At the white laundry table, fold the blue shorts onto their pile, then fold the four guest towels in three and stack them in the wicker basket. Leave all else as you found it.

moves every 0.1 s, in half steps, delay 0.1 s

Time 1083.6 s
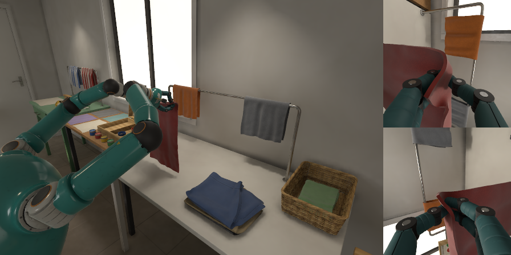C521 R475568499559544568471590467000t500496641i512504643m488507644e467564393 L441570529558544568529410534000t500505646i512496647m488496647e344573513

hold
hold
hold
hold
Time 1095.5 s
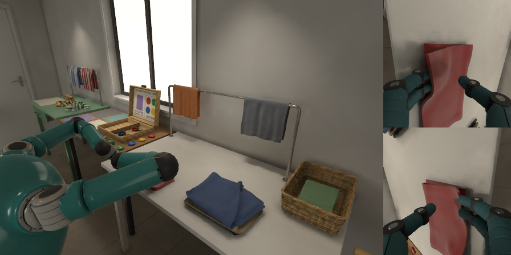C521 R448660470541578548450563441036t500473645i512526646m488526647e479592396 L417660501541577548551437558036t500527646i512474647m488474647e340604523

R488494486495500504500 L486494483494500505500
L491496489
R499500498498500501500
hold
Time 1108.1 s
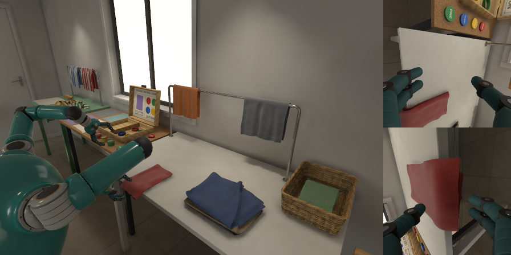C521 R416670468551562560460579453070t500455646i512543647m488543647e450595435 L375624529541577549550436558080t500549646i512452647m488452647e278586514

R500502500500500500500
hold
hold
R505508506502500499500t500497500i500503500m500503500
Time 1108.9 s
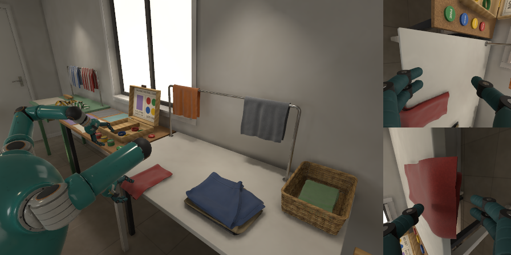C521 R418675471553559561462581455077t500452646i512547647m488547647e449597436 L375625529541577549550436558080t500549646i512452647m488452647e278586514

R525506529507500496500
R522496526508500493500t500496500i500504500m500504500
R517488520508500493500t500500499i500499500m500499500
R507478508506500495500t500501500i500499500m500499500
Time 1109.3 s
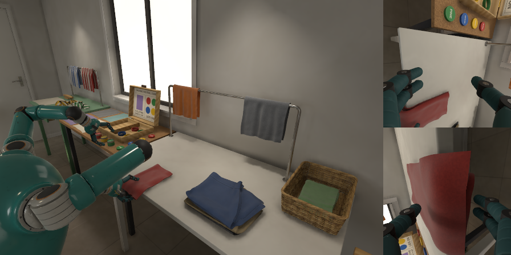C521 R423676477555554564465584459086t500448646i512551647m488551647e450598436 L375625529541577549550436558080t500549646i512452647m488452647e278586514

R499472498t500506500i500497500m500496500
R493470492502500499500i500496500m500495500
R491468489i500496500
R493470492i500496500m500495500
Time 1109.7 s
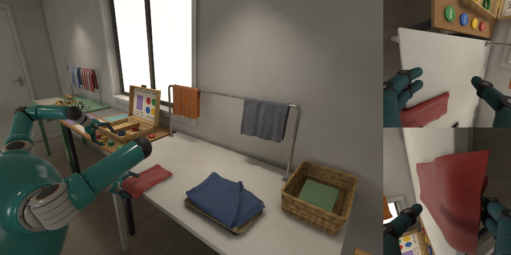C521 R423671477556550565467586462080t500451646i512549647m488549647e449595435 L375625529541577549550436558080t500549646i512452647m488452647e278586514

R497472497t500505500i500492500m500495500
R501474502t500508500i500495500m500495500
R504478505i500495500m500495500e503476492
R503488503t500501500i500495500m500495500e499484496
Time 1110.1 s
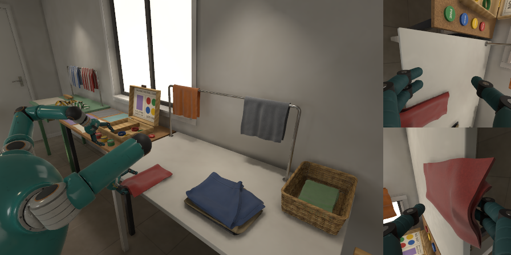C521 R423664476557550565467586462070t500456646i512543647m488543647e450591434 L375625529541577549550436558080t500549646i512452647m488452647e278586514

Rt500502500i500497500m500497500
Rt500512498i500489499m500490499
Rt500504500i500497500m500497500
Rt500512498i500490499m500490499
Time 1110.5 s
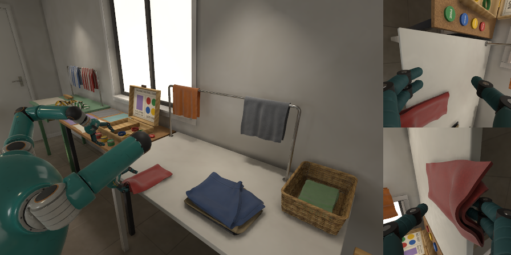C521 R423663477557550565467586462060t500461646i512539647m488539647e450589433 L375625529541577549550436558080t500549646i512452647m488452647e278587514

Rt500495500i500503500m500503500
Rt500495500
hold
hold
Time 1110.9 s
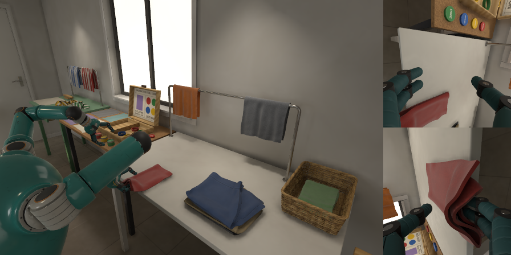C521 R423663477557550565467586462053t500465645i512535646m488535646e450589433 L375625529541577549550436558080t500549646i512452647m488452647e278587514

hold
hold
R500502500t500501500
R499506498t500506500i500496500m500496500
R499508498t500503500i500497500m500497500
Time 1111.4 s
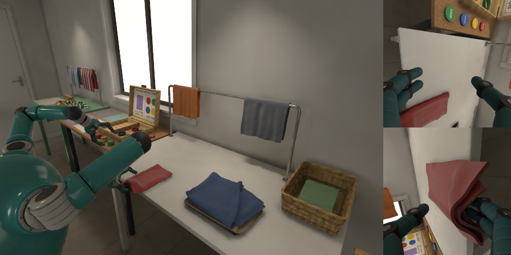C521 R423663477557550565467586462059t500462645i512538646m488538646e450589433 L375625529541577549550436558080t500549646i512452647m488452647e278587514

R497506497t500506500i500495500m500495500
R497506497t500517496i500486498m500486498
R497506497t500505500i500495500m500495500
R500506497t500503501i500495501m500496501
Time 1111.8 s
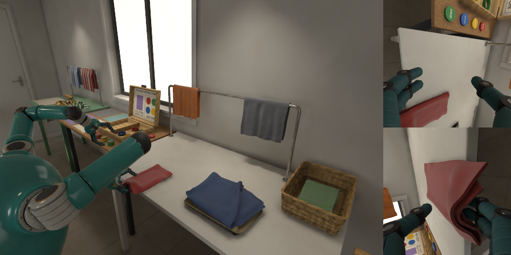C521 R422665476556550565467586462046t500469645i512532646m488533646e449590434 L375625529541577549550436558080t500549646i512452647m488452647e278587514

R500506497t500501501i500498500m500498500
R497506497t500514497i500489498m500489498
R497506497t500504500i500495500m500495500
R497506497t500502501i500496501m500497501
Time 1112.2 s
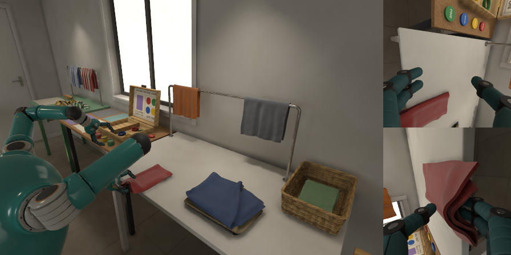C521 R422666475557550565467586462032t500476644i512526646m488526646e449591435 L375625529541577549550436558080t500549646i512452647m488452647e278587514

R497506497t500500502i500498501m500498501
R497506497i500496500m500496500
R497506497t500504500i500495500m500495500
R497506497t500505500i500495500m500496500
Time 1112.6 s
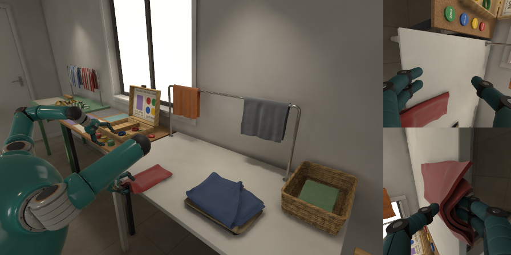C521 R422667475557550565468586462024t500480645i512521647m488521646e448593435 L375625529541577549550436558080t500549646i512452647m488452647e278587514

R499506498i500495500m500496500
R499506498t500504500i500495500m500496500
R497506497t500505500i500495500m500496500
R497508497t500505500i500495500m500496500
